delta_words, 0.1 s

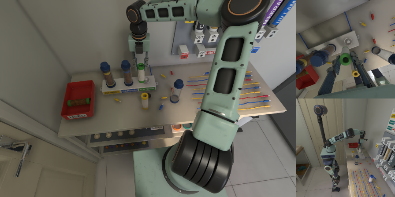R -40 537 557, 0 100 -1, 100 0 0, 37. Base. Head -8 57. Camera 742, 0 84 54, 100 0 0

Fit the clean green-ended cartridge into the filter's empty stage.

R right 24 down 7 away 32 ccw 6 close 36 B500500500
